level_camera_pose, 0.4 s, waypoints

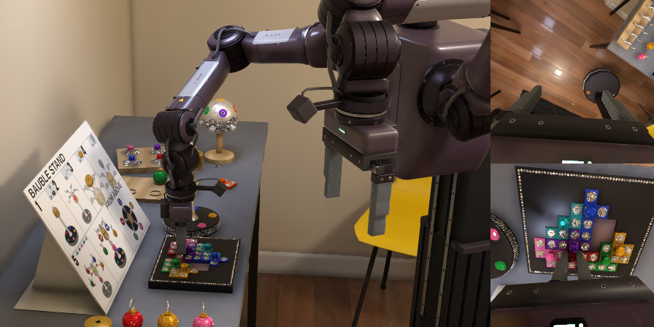R -126 862 1642, 0 100 0, 9 0 -100, 14. L 151 443 966, 0 100 0, -36 0 93, 110. Base. Camera 899, 1 37 93, 100 -2 0
R469715661500600500509500400014 L538611491500600500464500593110 B500500500

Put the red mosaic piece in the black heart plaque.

R468716660500600500509500400026
